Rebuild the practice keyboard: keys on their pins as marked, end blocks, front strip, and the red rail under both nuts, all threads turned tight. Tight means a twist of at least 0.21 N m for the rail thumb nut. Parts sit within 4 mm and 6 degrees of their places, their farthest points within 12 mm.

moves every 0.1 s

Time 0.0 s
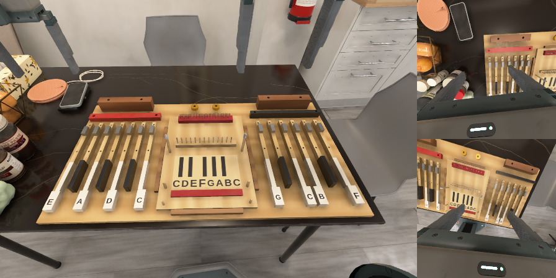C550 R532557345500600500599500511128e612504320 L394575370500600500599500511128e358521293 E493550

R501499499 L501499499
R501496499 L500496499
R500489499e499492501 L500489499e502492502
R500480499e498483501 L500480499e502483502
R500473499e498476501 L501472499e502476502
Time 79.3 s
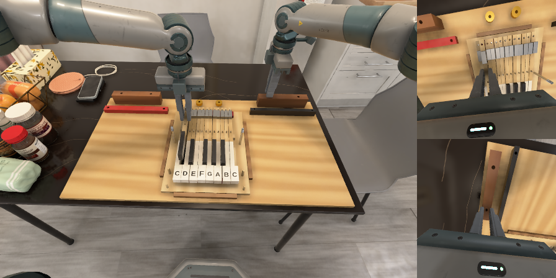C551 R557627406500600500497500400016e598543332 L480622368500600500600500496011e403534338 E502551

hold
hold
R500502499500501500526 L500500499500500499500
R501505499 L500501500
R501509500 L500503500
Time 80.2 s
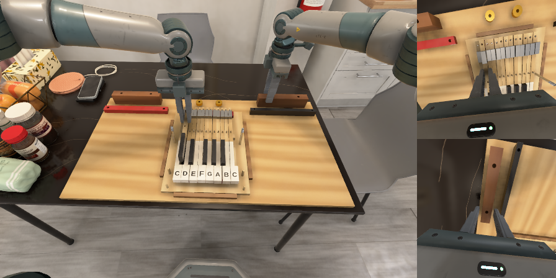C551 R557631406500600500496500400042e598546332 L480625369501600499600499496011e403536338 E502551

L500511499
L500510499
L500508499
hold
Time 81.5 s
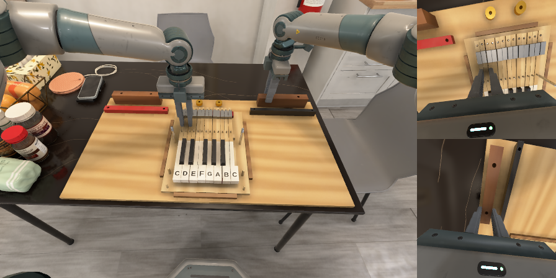C551 R557632406500600500496500400028e598546332 L480629369501600499600499496016e403538339 E502551

R500495499 L500496499500499500500
R499489498 L499489500
R498478495501503500500 L493479503500495500500
R494466489501507499500e501478497 L484470508500490500500e490484494
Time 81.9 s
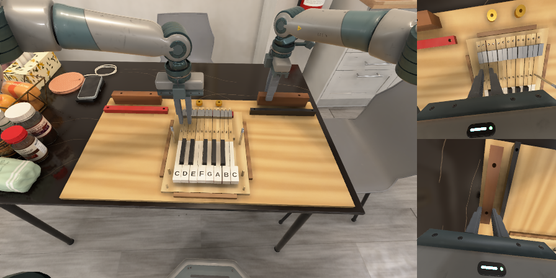C551 R557629405499600500494500400028e598545332 L479625369501600499600499499016e402537338 E502551

R490460483500513499500e504473495 L475467514500484500500e486483491
R487461477500518499500e504473494 L468470518500479500500e482485490
R485467474500522500500e506476494 L465476520500477500500e482490490
R484473472500523500500e506479493 L463482522500476500500e482494491
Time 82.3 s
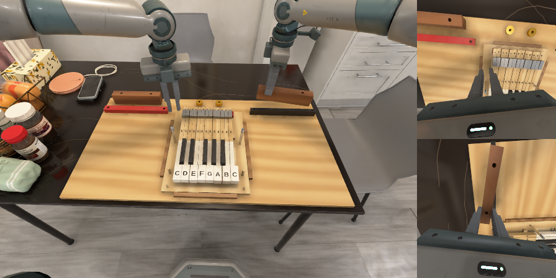C551 R553617399500600501474501404028e601535329 L469616376501600499598499522016e397531335 E502551

R483477471499523500500e505481494 L463486522500476500500e483498491
R483480471499523500500e504482494 L463490522500475500500e485499492
R483481471500524500500 L463492521500475500500
R483484471500524500500 L463494522500475500500
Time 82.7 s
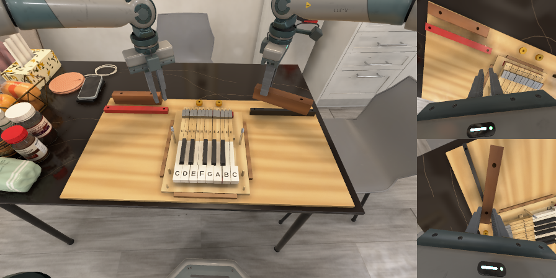C551 R547611389500600501449501414028e604529327 L457613383501600499588499548016e391530332 E502551

R484485471500524500500 L463496522501476501500
R484486471499524500500 L462498522501476501500
R484487471499524500500 L463499522501476501500
R483488471500523500500 L463500522500475500500
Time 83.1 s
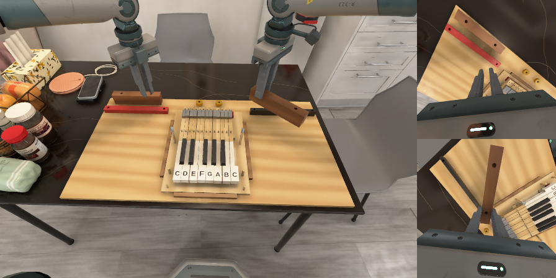C551 R542607380500600501428501431028e605523325 L445613391501600500571499570016e386531330 E502551

R483488471500523500500 L463501522500475500500e496503498
R484489470500524500500 L463502522500475500500
R484490471500524500500e495484496 L464503522501476501500
R484491471499524500500e494484497 L463504522501476501500
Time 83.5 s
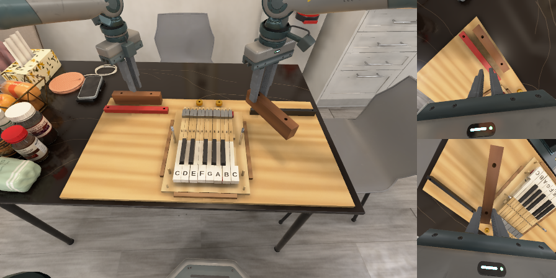C551 R536604371500600501412501453028e605518323 L433614399501600500549500587016e385532329 E502551

R484492471499524500500e493484497 L463506522501476501500
R483493471499524500500 L463507522500475500500
R483494471500523500500 L464510521500475500500
R484496471500523500500 L465513521500476500500
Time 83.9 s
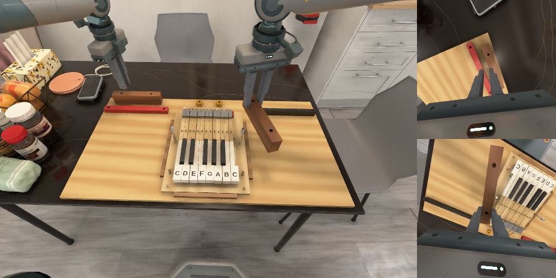C551 R531602362500600501402501478028e603512321 L421617406501600500522500597016e384535329 E502551

R485498473500522500500 L469517518501479501500
R487500475500520501500 L475522514501484501500
R489504480499516500500 L484523509501489501500
R492508485499512500500 L491520504
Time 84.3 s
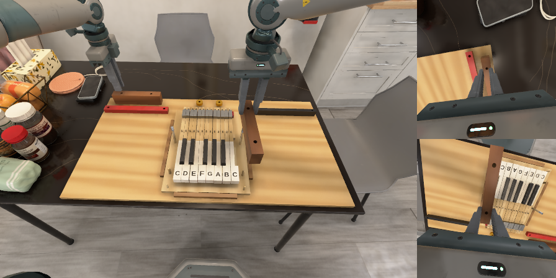C551 R526603355500600501400500500028e600508321 L413624411501600500505500600016e386540331 E502551

R495512490499507500500 L497514501
R498514494
R500511496
R501506498
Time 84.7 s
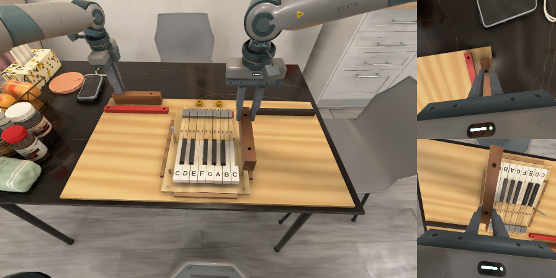C551 R525607353500600501400500504028e599510322 L413627411501600500504500600016e386542331 E502551

hold
R501500499
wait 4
R502499499 L501498499
hold
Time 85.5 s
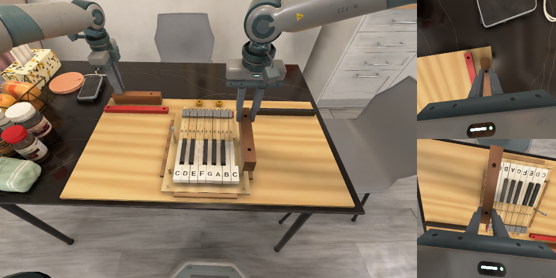C551 R525607353500600501400500504028e599510322 L412627411501600500504500600016e386542331 E502551

hold
hold
hold
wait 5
R500500499 L501501498500500500526
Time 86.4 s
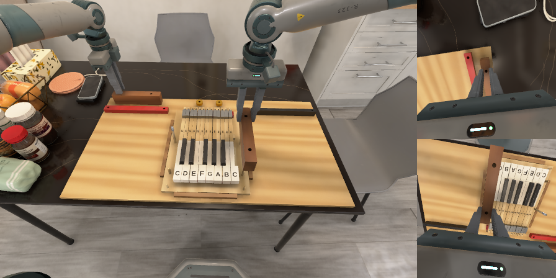C551 R526607353500600501400500504028e599510322 L413627411501600500504500600016e386542331 E502551

R500501498499500500500 L501504498500500501500
R500503498 L501509498
R500505499 L501512498e506506504
R500507499 L500512498
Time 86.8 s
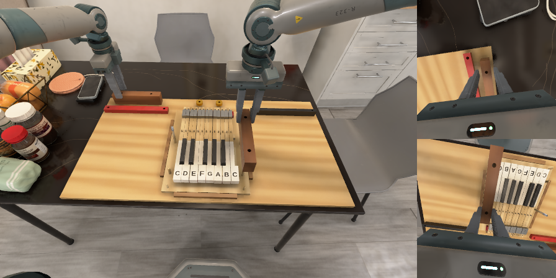C551 R525609353500600500400500504028e599511323 L413630411500600500504500600042e386544331 E502551

R500509499 L500509498
R501510499e497506504 L501505499
R501511499e497506504 L501502499
R502509500e498505503
